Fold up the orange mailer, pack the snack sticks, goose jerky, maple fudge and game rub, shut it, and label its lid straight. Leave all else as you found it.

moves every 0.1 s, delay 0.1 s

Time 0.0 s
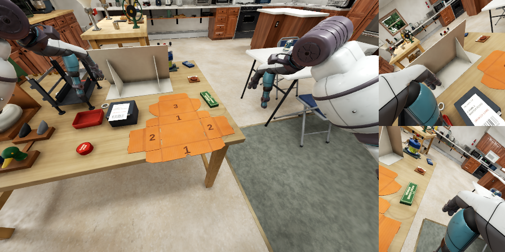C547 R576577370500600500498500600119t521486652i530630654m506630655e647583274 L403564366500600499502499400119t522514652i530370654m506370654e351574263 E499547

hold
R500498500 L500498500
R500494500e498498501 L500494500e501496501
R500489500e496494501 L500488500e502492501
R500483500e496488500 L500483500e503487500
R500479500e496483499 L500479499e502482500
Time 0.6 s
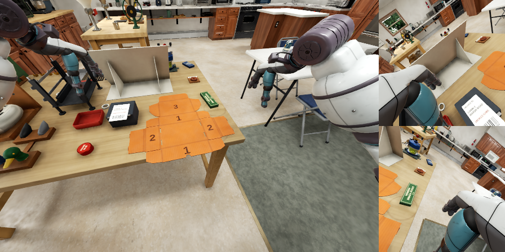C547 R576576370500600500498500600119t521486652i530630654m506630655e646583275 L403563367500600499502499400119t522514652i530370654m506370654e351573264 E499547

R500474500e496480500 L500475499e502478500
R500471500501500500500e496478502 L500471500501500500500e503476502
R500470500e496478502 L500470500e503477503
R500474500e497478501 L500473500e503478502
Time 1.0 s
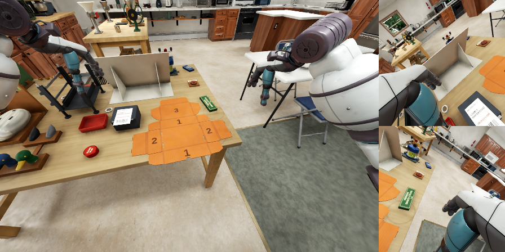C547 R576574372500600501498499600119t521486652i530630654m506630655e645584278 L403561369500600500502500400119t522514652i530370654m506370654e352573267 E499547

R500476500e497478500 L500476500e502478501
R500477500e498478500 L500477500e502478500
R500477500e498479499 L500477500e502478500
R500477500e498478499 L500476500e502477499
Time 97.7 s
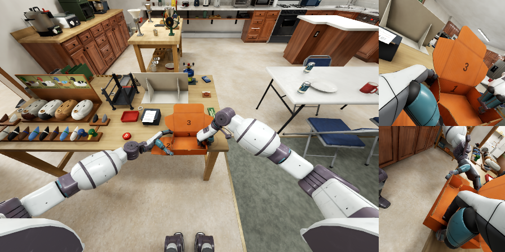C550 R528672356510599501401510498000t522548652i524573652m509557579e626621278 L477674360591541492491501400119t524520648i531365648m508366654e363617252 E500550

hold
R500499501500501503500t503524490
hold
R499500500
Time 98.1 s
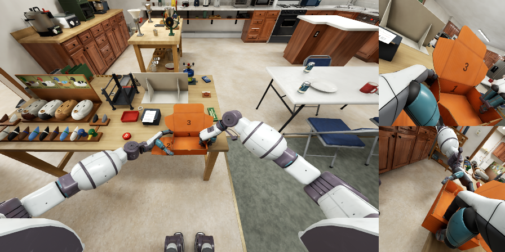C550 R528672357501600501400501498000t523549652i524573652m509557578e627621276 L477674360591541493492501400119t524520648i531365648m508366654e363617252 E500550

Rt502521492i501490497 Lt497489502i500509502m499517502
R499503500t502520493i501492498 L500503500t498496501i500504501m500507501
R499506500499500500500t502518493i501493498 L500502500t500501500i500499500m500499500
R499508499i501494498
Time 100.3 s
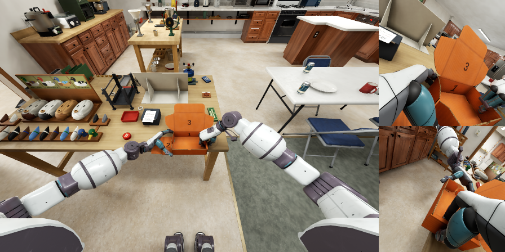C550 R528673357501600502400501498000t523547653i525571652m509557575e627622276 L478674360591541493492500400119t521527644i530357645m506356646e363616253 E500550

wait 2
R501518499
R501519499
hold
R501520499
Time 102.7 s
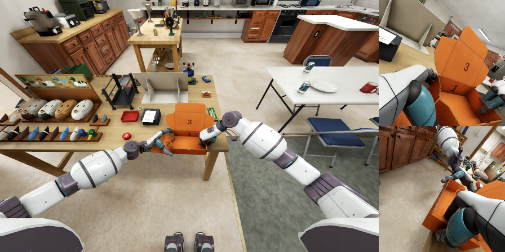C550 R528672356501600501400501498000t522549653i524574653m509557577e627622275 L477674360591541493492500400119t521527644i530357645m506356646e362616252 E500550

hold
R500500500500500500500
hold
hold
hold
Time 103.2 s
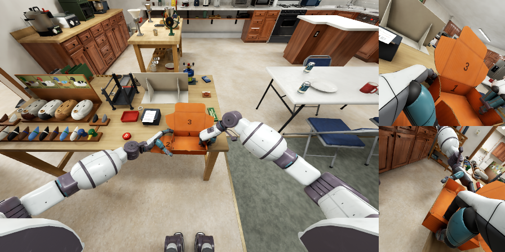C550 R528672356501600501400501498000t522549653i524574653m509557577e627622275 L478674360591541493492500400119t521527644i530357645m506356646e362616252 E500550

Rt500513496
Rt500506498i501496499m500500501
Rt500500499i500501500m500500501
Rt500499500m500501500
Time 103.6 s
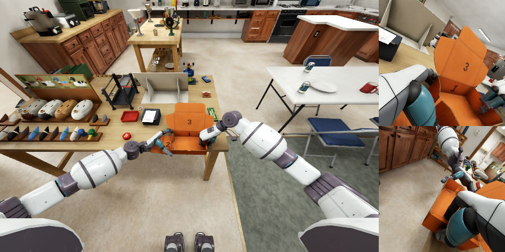C550 R528672356501600501400501498000t522548653i524574653m509557578e627622276 L478674360591541493492500400119t521527644i530357645m506356646e362616252 E500550

Rm500500499
Ri500500499m500500499
Rt501501500i499500500m500499501
Rt501501499
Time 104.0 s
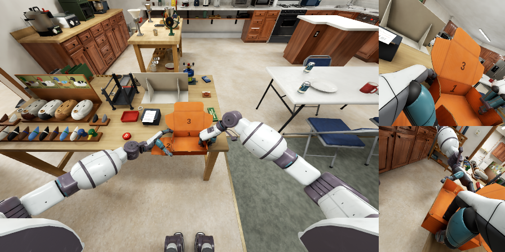C550 R528672356501600501400501498001t522545653i524577653m509557577e627622275 L477674360591541493492500400119t521528644i530356645m506356646e362616252 E500550

Ri500499500
Li500501501
Rt500502499i500498499
hold
R500500500t500503499i500498499 Lt501499500
R500499501499500501500t499502499i499503501m500498514
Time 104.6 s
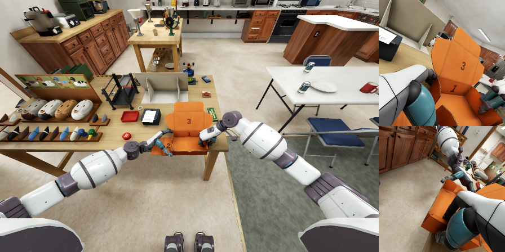C550 R528672356501600501400501498001t522545653i524577653m509556578e627622275 L477674360591541493492500400119t521528644i530356645m506356646e362616252 E500550

Rt500506498i500499500m500498512 Li501502500
Rt501511497i501493499m500499506
Rt501512496i502489497m500501498
Rt501511497m500500496
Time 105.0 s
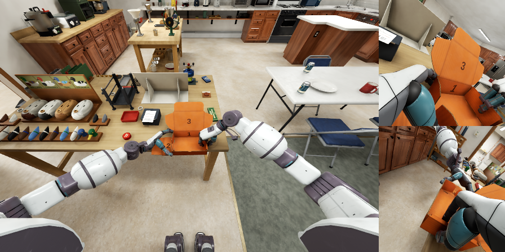C550 R528671357500600501400500498000t522546652i524577653m509554586e627621276 L477674360591541492492500400119t522527644i530357645m506356646e362616252 E500550

Rt501509498i501495499m500500496 Lt500500501
Rt501516495i501490497m500500497
Rt502519493i502486495m500501497
R499502499t502520492i502484494 Li499500500
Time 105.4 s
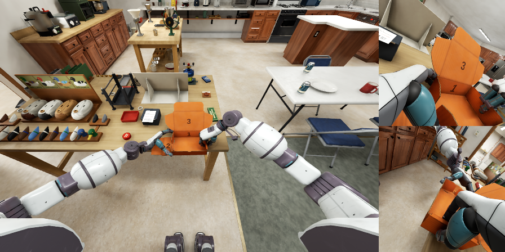C550 R528672357500600501400500498000t522549652i524574653m509555581e627621276 L477674360591541492492500400119t521528644i530358645m506356646e362616252 E500550

Rm500501498
Li500499500
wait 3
Lt501498500i500501501
hold
hold
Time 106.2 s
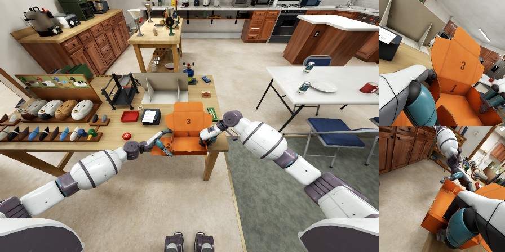C550 R528672357500600500400500499000t522550652i524573653m509556579e627621276 L477674360591541492491500400119t521527644i530356645m506356646e362616252 E500550

hold
R499505499t503518493i503485495
R499508498t503516494i502487496 Li500502501
R499509498t503514495i502489496
R499510498i501489497
R500511498t502513496i501490497 Li500503501
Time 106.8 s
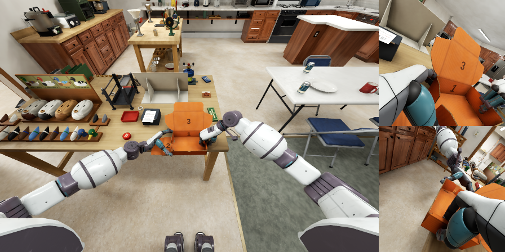C550 R528672357500600501400500499000t522550652i524573652m509556579e627622276 L477674360591541492492500400119t521527644i530356645m506356646e363616253 E500550

R500512498t501513496
R500513498i501491498
R500513498
R500514498
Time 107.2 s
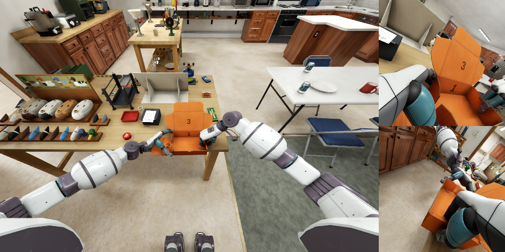C550 R528673357500600501400500498000t522548652i524573653m509557577e627622276 L477675360591541492492500400119t522527644i530357645m506356646e363616253 E500550

R500515498 Lt500500501
R501516498
R501517498
hold
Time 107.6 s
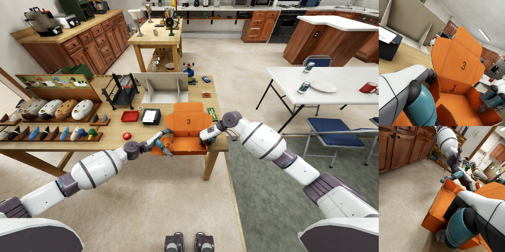C550 R528673357500600501400500498000t522548652i524572653m509557576e627622276 L477675360591541492492500400119t522527644i530357645m506356646e363616253 E500550

Lt500500499i500501500
hold
Rt501514495i501493497
Li500499500
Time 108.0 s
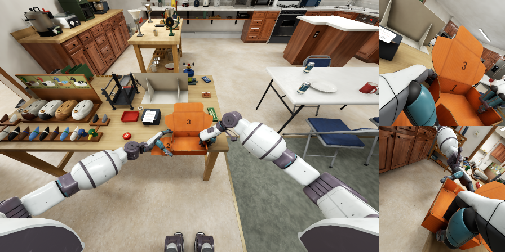C550 R528673357500600501400500498000t522548652i524572653m509557576e627622276 L478675360591541492492500400119t522527644i530358645m506356646e363616253 E500550

hold
R501513498t501509497i501496499m500499502 Lt500503498i500496497m500497497
R501505498t500502499i500499500m500500501 Lt500506497i500493495m500494495
R501498498t500499500i500501500 L498499502t500510494i500490492m500491492
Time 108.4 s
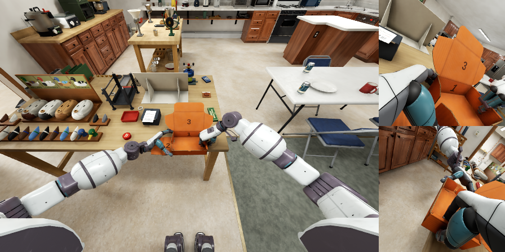C550 R528673357500600501400500498000t522547652i525572653m509557575e627622276 L478675360591541492492500400119t522529643i530356644m506355645e362616253 E500550

R501493498 L489498502t500510492i500489491m500489491
R500490500i500501500 L477497502t500510491i500489490m500489490
R500492500t500499500 L462498501500499500500i500493493
R499496499t500495500i499504500m500500502 L452496500501500501500t500504495
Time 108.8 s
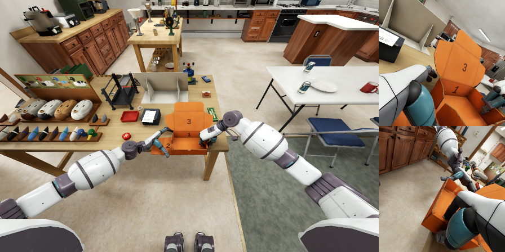C550 R528670356500600501400500498000t521546653i524574653m509557576e628621276 L471673360591541493492500400119t522541633i530342633m505342633e360615248 E500550

R500496499t500487500i498511501m500499506 L450490495506505507500e480479485
R500493499t500484500i498515501m500498510 L456484490511511513500e475469492
R501490500t500488500m500500507 L468479486515515517500e474463497
R500486499i499505501m499500507 L479479482516517519500
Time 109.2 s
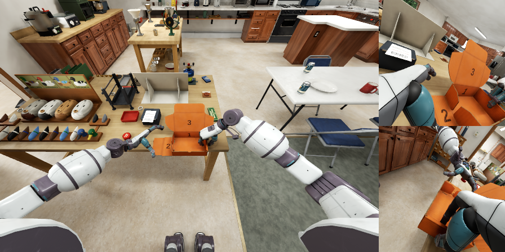C550 R528667356500600501400500498018t521532653i522587654m509555584e629620276 L453669358585552490483509402119t521544630i530340630m505340631e351604244 E500550

R499478500i500500501m499499506 L484477481517518520500
R494475501t500500501i500498501m500499506 L485478480517518521500
R482479504499502500500i500497500 L485479480518518521500
R471486506499504500500m500500502 L486479480517517520500
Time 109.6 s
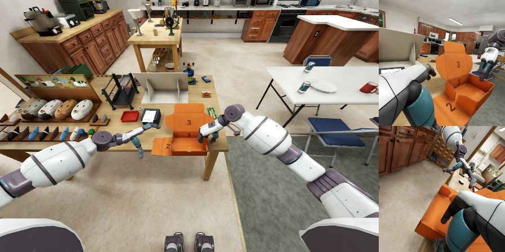C550 R527659357500600501400500499022t521529653i522589655m509554591e628618280 L445660350563577488455523414119t521544630i530340630m505340631e343588243 E500550

R466494507500505500500 L487482482515516517500
R469498506500505500500 L490485486511513513500
R476500505500504500500 L495493492506507508500
R484500504
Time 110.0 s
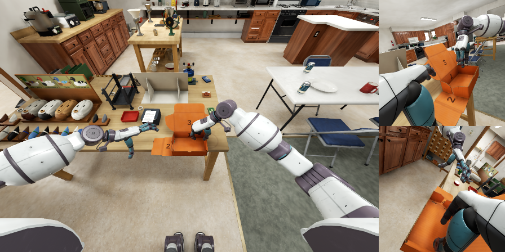C550 R514656359500600500400500506021t521529654i522587655m508554593e620621285 L440654344542590494434526430119t521544630i530340630m505340631e338578241 E500550

R491501502500501500500 L500501500
hold
L500500500
hold
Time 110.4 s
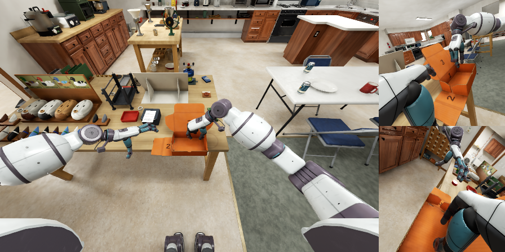C550 R511656360500600500400500507021t521529654i522587655m508554593e618622286 L439654343541591494433526430119t521544630i530340630m505340631e338578241 E500550

hold
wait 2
L500502498
hold
hold
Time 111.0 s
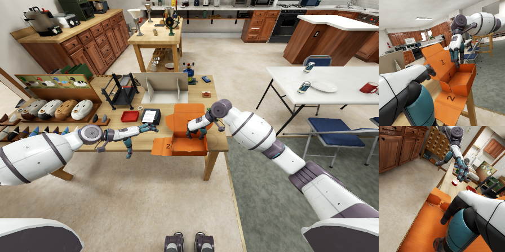C550 R511656360500600500400500507021t521529654i522587655m508554593e618622286 L439654343541591494433526430119t521544630i530340630m505340631e338578241 E500550

hold
hold
Lt500498503i498503505m500509504
Lt503491510i495512513m500545509
Lt500480517i493522518m501587490
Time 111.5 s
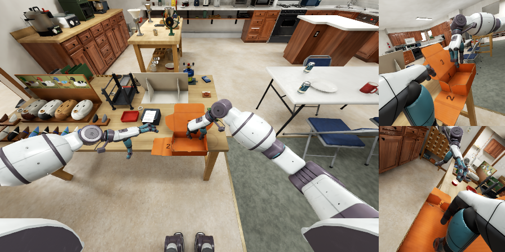C550 R511656360500600500400500507021t521529654i522587655m508554593e618622286 L439654343541591494433526430119t522541634i528343636m505355637e338578241 E500550

Lt499475517i494526517m502587465
Lt502480511i496520510m503555458
Lt501488505
Lt500495502m501505490
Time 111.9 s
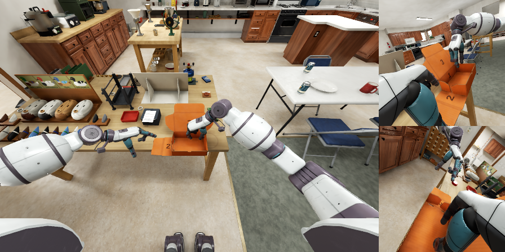C550 R511656360500600500400500507021t521529654i522587655m508554593e618622286 L439654343541591494433526430089t523516651i521370652m508443599e338578241 E500550

Lm500503494
hold
hold
hold
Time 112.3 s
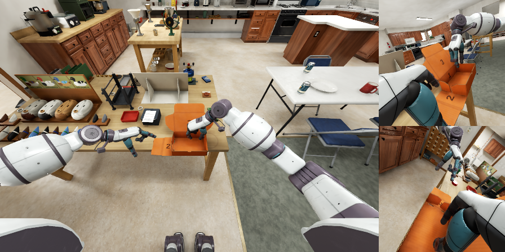C550 R511656360500600500400500507021t521529654i522587655m508554593e618622286 L439654343541591494433526430085t522514652i521371652m508446593e338578241 E500550

hold
R501510499 L500506495505500496500t500497501i500510502
R501521498 L501513490511500493500t500494501i500514502
R501530496 L500519486514499492500t500491501i500515501e501513474
R500529496 L500517487515499492500t500490500i500512500e504519472
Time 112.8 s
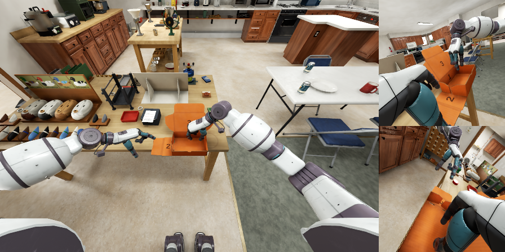C550 R511661359500600499400500507021t521529654i522587655m508554593e618624284 L440657341547588502435536433075t522509653i521382654m508446593e338581235 E500550

R501527496501501500500 L500517488514499492500t500490500i500510500e508527469
R501526497 L501519488513499491500t500490500i500510500e515540463
R501519498 L502517488514499491500t500489500i500511500e525552455
R500513499 L501517488514499492500t500489500i500511500e535561449
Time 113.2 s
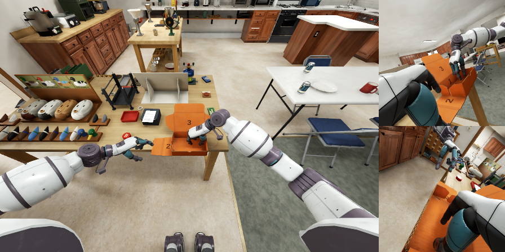C550 R512672358500600500400500508021t521529654i522587655m508554593e617626280 L440663337556580520441555441055t522496653i521396654m508446593e344595220 E500550

R500510500 L500518487514499492500t499489500i500511500e544564448
R500511499 L500520487514499492500t500489500i501511500e551563452
R500508500 L501518489514499491500t500489500i500504500e556559458
R501507500 L502519489514499492500t500490500i500504500e556551467
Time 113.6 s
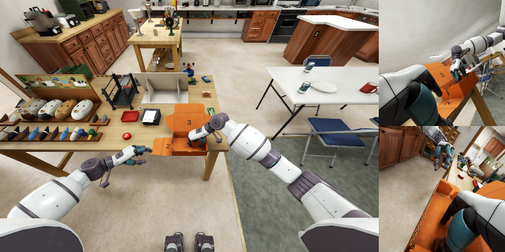C550 R512676358500600500400500508021t521529654i522587655m508554593e617627279 L441669333564568536449572453035t521483653i522409654m508446593e364620201 E500550

R501508500 L502520490514499491500t500490500i500503500e557546475
L502521492513499491500t500499500i500505500m500500499e558543483
Rt500499499i500501500 L503523494512499490500i500500501m501500500e555539493
L504524497512500490500t500499500i500501500e553535502
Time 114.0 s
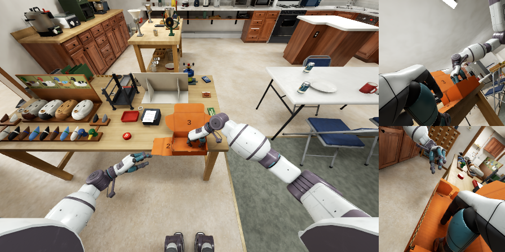C550 R511676358500600501400500508021t521529654i522587655m508554593e617628280 L441677329571551549460586468025t521474653i522413655m508446592e387637194 E500550

L504525500511500490500i500502500e551532511
L504525503509500490500t500490499i501509498m500500498e544527518
Rt500505500i500497500m500500499 L505525504507501490500t500498500i500499500m499500500e539523523
Rt501510499i501492499m500500496 L504524506506501490500i500497500e538521528
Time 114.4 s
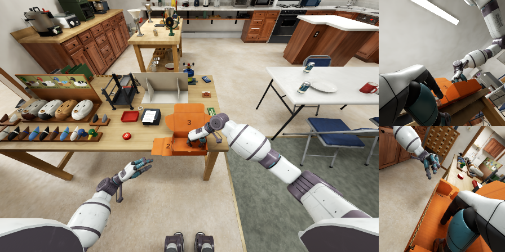C550 R511676358499600501400499508022t521528653i522587654m508554593e617628280 L442686328576533556473594481018t521470653i523417654m509446592e405649199 E500550

Rt501515497i502486497 L505523506506501491500e532517529
Rt501513498i502488498m500500496 L505520506506501492500t500501500
Rt500503500i501494499m500500496 L504512504504501495500
Rt499488503i499509502m500500503 L502504503
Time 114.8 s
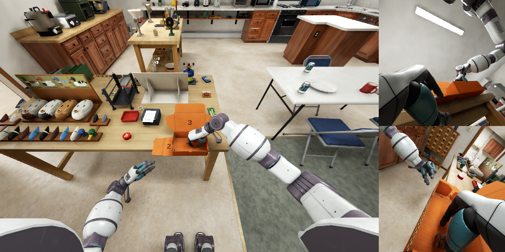C550 R511676358499600501400499508005t522541651i524579653m509554588e617628279 L444695329580518558486598490022t521471653i523413654m508446593e416654209 E500550

Ri498511502m500499505
Rt499485502i498512502m500500506
Rt499486502i498511502
Rt499487502i498511502m500501501
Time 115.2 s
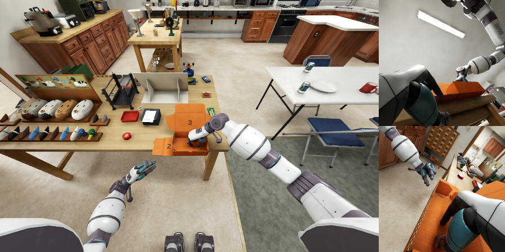C550 R511676358499600501400499508014t522534652i523583654m509554592e616628280 L444695330580517558486599490022t521471653i523412654m508446593e416654210 E500550

Rt499489502i498511502
Ri498511501 L499501502
Rt500491501
Rt500493500 L499500502
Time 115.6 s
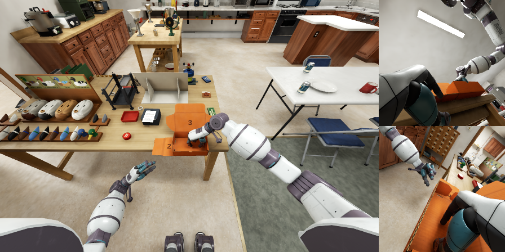C550 R511676358500600501400500508024t521527654i522588655m509554593e617627280 L444695330580517558486599490022t521471653i523412654m508446593e415654211 E500550

Ri499507501
Rt500496500
Ri499506501
Rt500499500 L502500507
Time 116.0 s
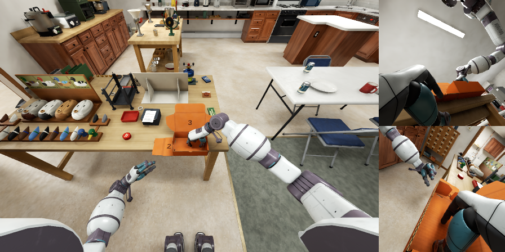C550 R511676358499600501400499508027t521524653i522589655m509554593e617627280 L444695330580517558486599490022t521471653i523412654m508446593e415654211 E500550

R501510500i499505501 L505500519
Rt500500501 L508500530
Rt500501501i499504501 L509500535e503502530
Rt501502501 L508496532499500501500
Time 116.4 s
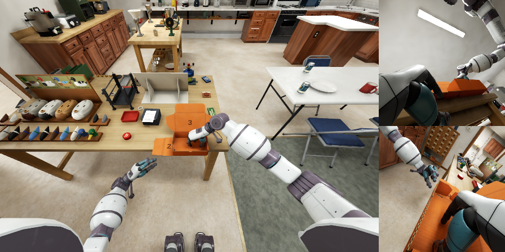C550 R511676359499600501400499508027t521525654i522589655m509554593e617627280 L446695338580517558486599490022t521471653i523412654m508446593e417655220 E500550

Rt501502500 L504485525
Rt500503499i499503500 L502472515497501504500
R501511499t500504499i499503500 L501462507493502510500e473491475
Ri499502500 L503456503489504517500i499500500
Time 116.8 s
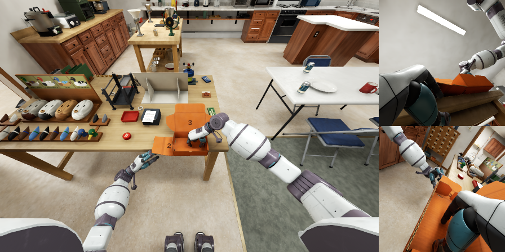C550 R511676359499600500400499507026t521525654i522589655m509554593e617627280 L448688346580521556482598488022t521471653i523413654m508446593e413654219 E500550

Rt501505500 L505457502486506522500
Rt501506500 L507460505486509524500
Ri500500501 L509465508487511525500e424458518
Rt501507499i500499500 L512468512488514525500e426454539
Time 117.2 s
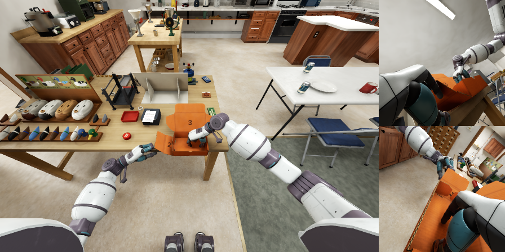C550 R512676359500600501400500508026t521526654i522590655m509554593e617627280 L450673347573554541453584474022t521471653i522413654m508446593e387642216 E500550

L515472514490517525500
Rt501506499i500499500 L519477515492520524500e463466565
L523479517494522522500e493485568
L528484517495521520500e514499565
